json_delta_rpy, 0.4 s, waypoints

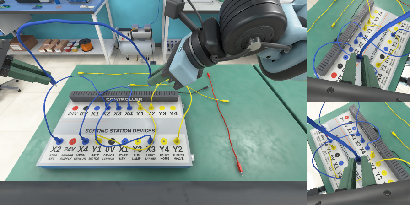R 424 -2 1136, 27 63 -73, 94 -34 6, 11. L 431 287 1134, 31 -61 -73, -93 -35 -10, 11. Base. Head 0 51. Camera 164 0 1359, 63 0 -78, 0 -100 0

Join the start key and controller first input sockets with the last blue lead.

{"right": {"position": {"x": -38.2, "y": 52.9, "z": -10.9}, "rotation": {"roll": 0.5, "pitch": 0.0, "yaw": 0.0}, "grip": 0.00}, "left": {"position": {"x": 54.0, "y": -7.3, "z": -32.1}, "rotation": {"roll": -0.8, "pitch": 0.9, "yaw": -0.1}, "grip": 0.00}, "base": {"forward": 0.1, "left": 0.1, "turn_left": 0.0}}
